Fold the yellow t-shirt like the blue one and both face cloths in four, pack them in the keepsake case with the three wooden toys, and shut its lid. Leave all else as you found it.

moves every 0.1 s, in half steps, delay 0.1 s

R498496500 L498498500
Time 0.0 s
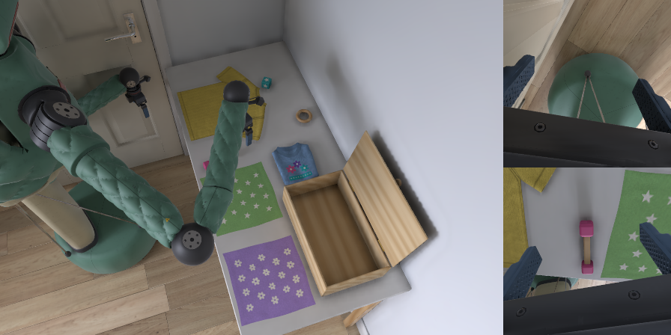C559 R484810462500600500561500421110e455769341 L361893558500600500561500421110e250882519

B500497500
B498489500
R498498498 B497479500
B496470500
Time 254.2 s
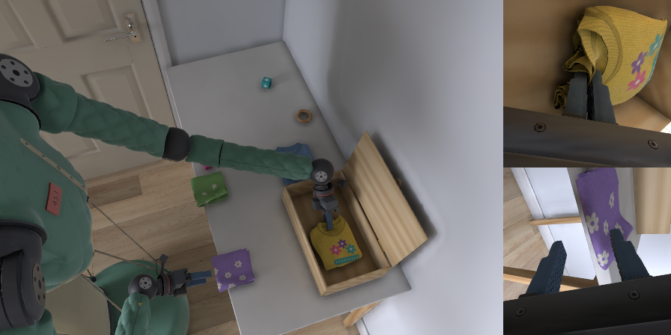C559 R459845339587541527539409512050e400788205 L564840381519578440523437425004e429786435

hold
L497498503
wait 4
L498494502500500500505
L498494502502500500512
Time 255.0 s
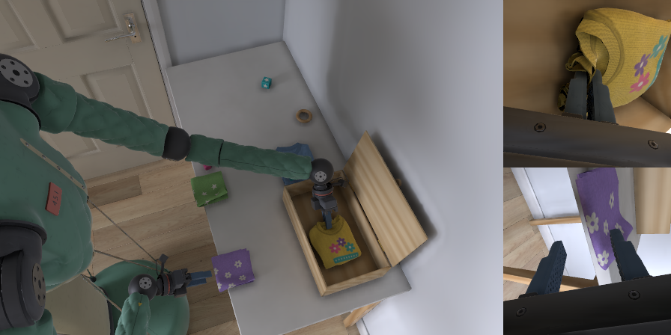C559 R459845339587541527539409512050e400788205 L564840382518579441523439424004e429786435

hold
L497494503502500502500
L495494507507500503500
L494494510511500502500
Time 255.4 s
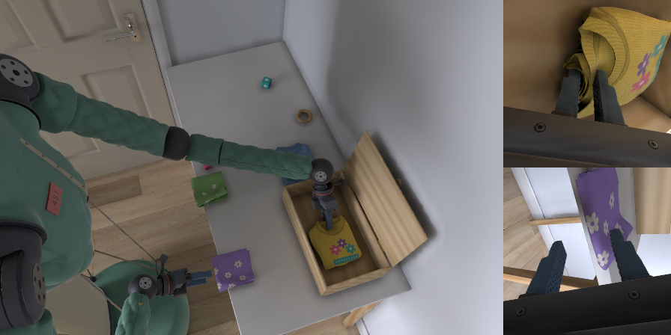C559 R459845339587541527539409512050e400788205 L564840383518580442523440424016e429785436

L492496512511500504500e514488509
L493498514511500504500e516486509
L495496515511500504500
L495494513511500504500
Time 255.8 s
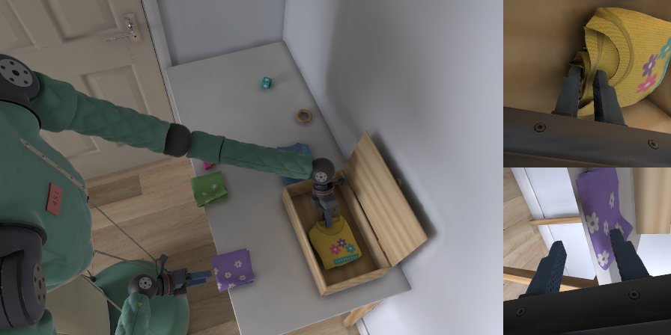C559 R459845339587541527539409512050e400788204 L563840385516585449525447419016e430784438

L494494512511500504500
L494496512511500504500
L494496512511500502500
L492496512511500502503
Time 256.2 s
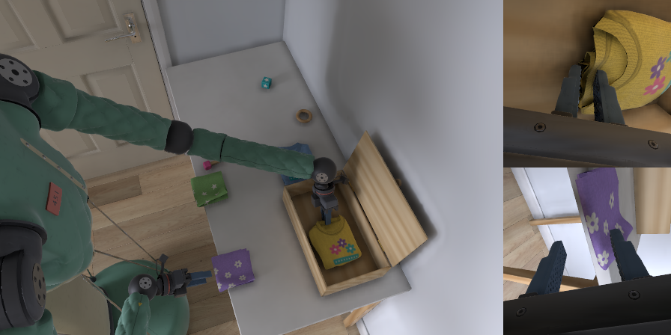C559 R459845339587541527539409512050e400788205 L562840387514589457526455415016e432782440

L493496514511500504500
L495494513509500504504
L494486512505496503500
L494476508502494500500
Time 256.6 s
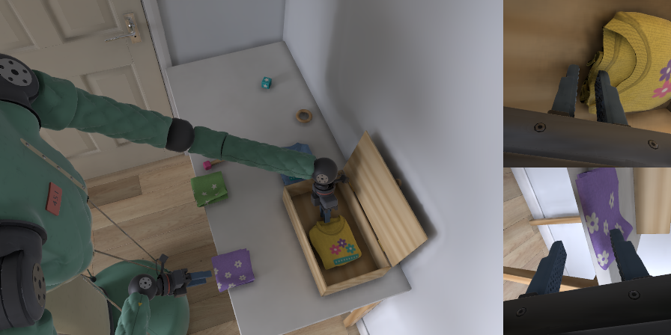C559 R459845339587541527539409512050e400788205 L562839390512592464527462412020e433781441

L493470506500494498500
L493466506498494498503
L491464504498494500500
L491460504498494500500
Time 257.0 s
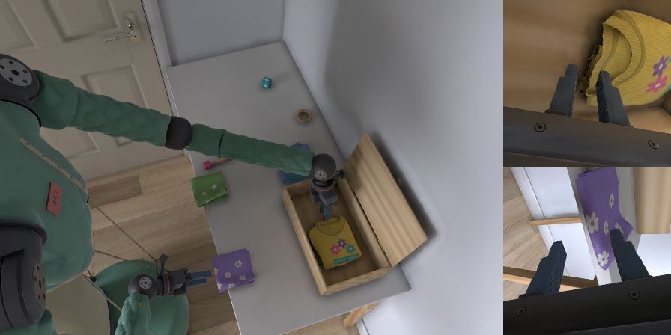C559 R459845339587541527539409512050e400788204 L561835391513593465531462413023e431782444

L490456502498494500500
L488456503498494498504
L486452503500492498500
L484450503500494500500
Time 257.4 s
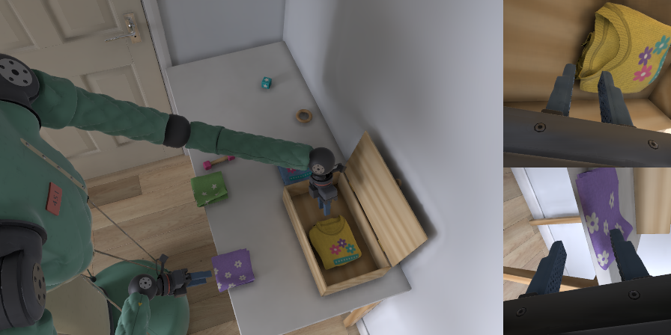C559 R459845339587541527539409512050e400788204 L559825392516592464535461415027e429782446

L485444499498494500500
L485442499498494500503e503492512
L484438500498494498500
L484438500498494498500
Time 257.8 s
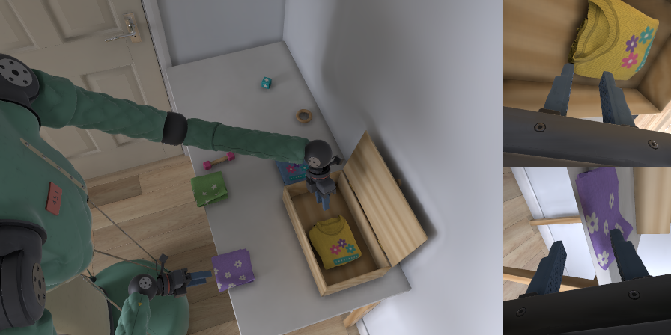C559 R459845339587541527539409512050e400788204 L556814392517592464539460417030e427782449

L487462499
hold
hold
hold
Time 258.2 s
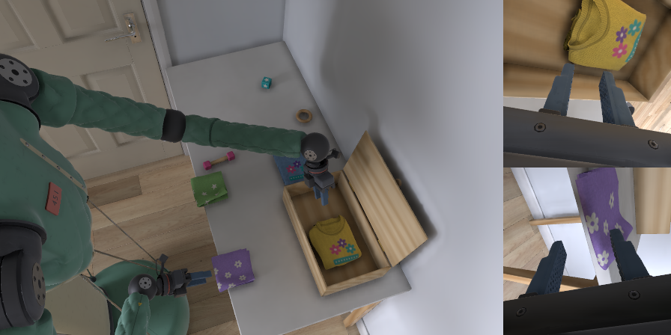C559 R459845339587541527539409512050e400788204 L554806391519591464541459419030e426782451

hold
hold
L474486514500498500500
L452476525500494498503
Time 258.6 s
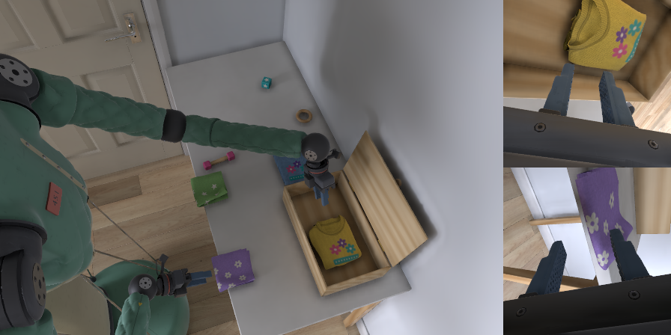C559 R459845339587541527539409512050e400788204 L554806391519591464541459419030e426782451

L443474531499486496500
L443478529497480495504
L441480530497476495500
R500498500 L439482528497476495500
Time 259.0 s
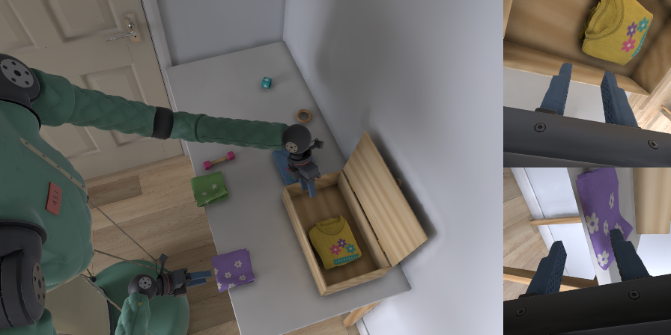C559 R459845339587541527539409512050e400788204 L542801398526590465549457424034e416786457

R504498501 L439484528496478493500
R511498504 L434488527496476493503
R514498507 L435490529499476494500
R516498509500500498497 L434490527499476494500
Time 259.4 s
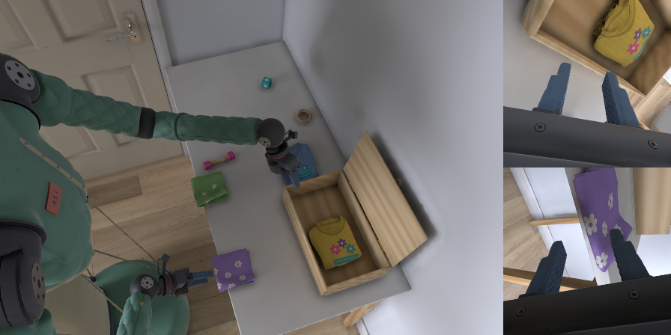C559 R461845340587541527539409512050e400788205 L528798404536588469560453436037e399793462

R520498508 L432492527497476495500
R520498508 L432494525497478495500
R520500508 L432496527496478493500
R522500507 L430498526496476493503e420516508
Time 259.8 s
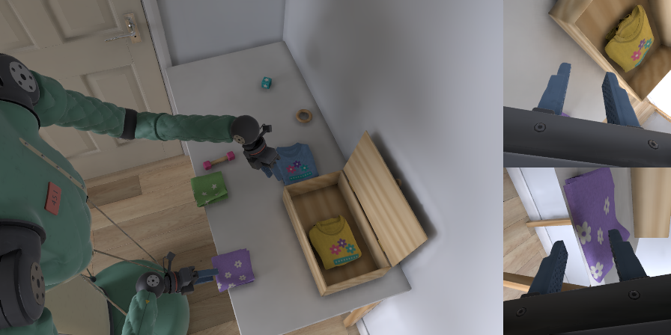C559 R466845342587541527539409512047e402789206 L514797410545586475568449448037e383797464

R522498505 L430500524499476494500e421514505
R518498506 L431500524499476494505e420512498
R515498505 L433502521497476495500e418512492
R513498503500500500489 L431504520497476495500
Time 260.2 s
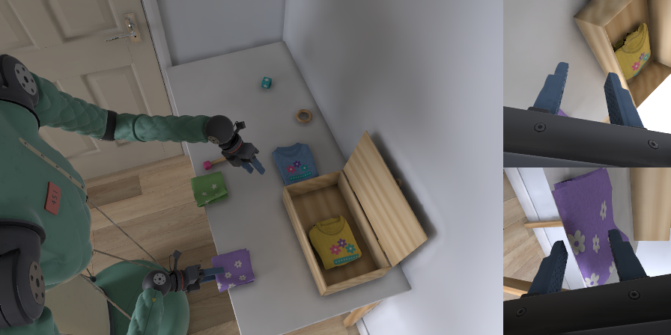C559 R470845343587541527539409512047e405790208 L499797415553583482574444462042e364801465

R505496503 L433506519498476492500
R498496500500500500480 L435508519498476492500
R494496499 L436508516497476495500
R494496499500500500491 L436510514497476495503
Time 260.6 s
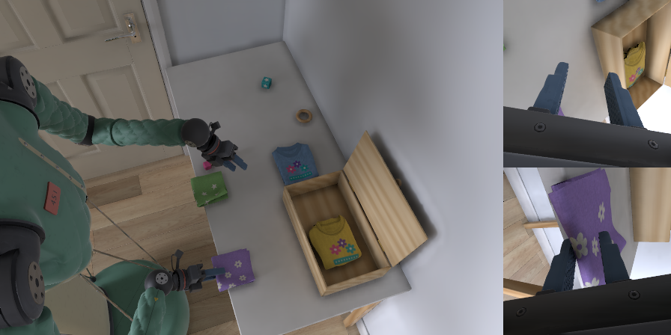C559 R471845343587541527539409512027e406790209 L485799419560579491576440477042e344803462

R496496499 L437512512499476494500
R496498499500500500492 L437514512499476494505e417502467
R496498499 L439516512498476492500e418500463
R494500499500500500495 L443516509498476492506e422500454
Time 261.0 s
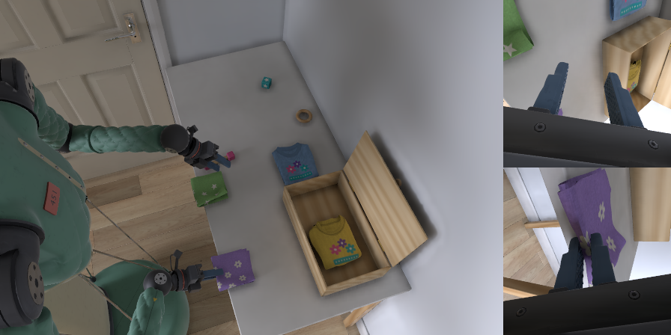C559 R471845343587541527539409512010e405790208 L473802421564577499577436490042e325804454

R496500499500500500495 L444516506499476494500e424498445
R496502499 L446518504497476495500e427496438
L449520503496476493500e430496434
L451520501498476492500e433496429
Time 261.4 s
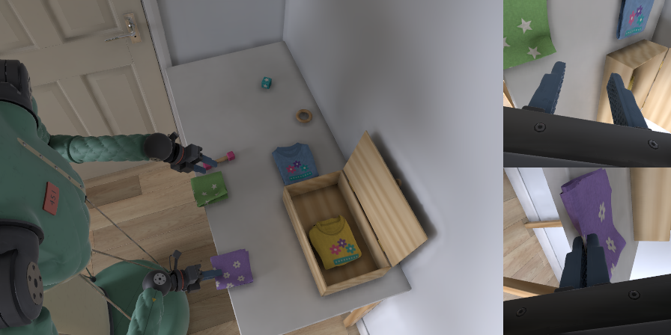C559 R470846343587541527539409512003e405790208 L460806423567574510573432507048e307803443

L452520498499476494500e438494424
L458520497499478494503e446494424
L475514497499486496500e468496450
Le492500481
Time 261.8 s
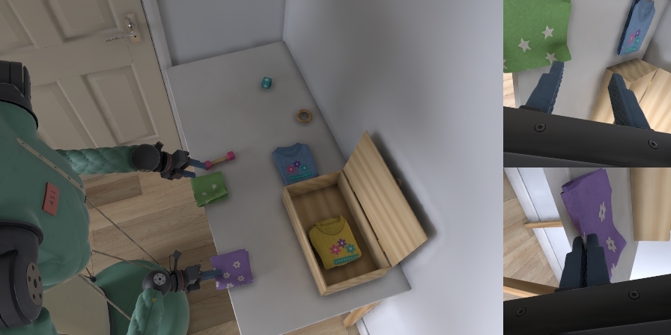C559 R470846343587541527539409512003e405790208 L450811423568571520568429520051e293801428

R498500500 L498498502500498500500
hold
hold
hold
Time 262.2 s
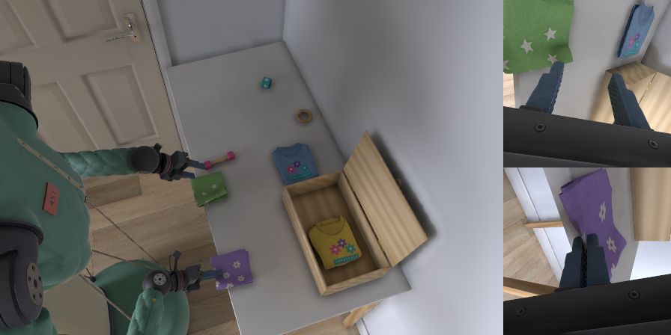C559 R470846343587541527539409512003e405790208 L450811423568571521567429521051e292801425

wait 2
L500500500
hold
L500500500
hold
